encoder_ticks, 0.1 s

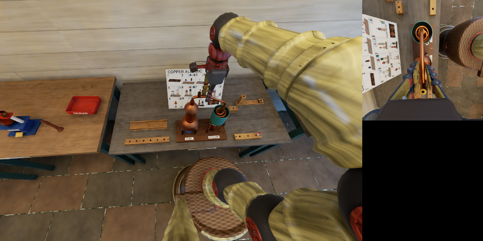R joints -6 -20 21 106 0 72 95, 406 41 404, 1 0 -100, -100 -2 -1, 18. Torso joints 120. Base. Camera 38 188 872, 47 -3 -88, -6 -100 0
1978,1816,2288,3258,2047,2872,3128,18,120,0,0,2048

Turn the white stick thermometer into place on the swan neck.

1978,1816,2288,3258,2047,2872,3128,22,120,0,0,2048
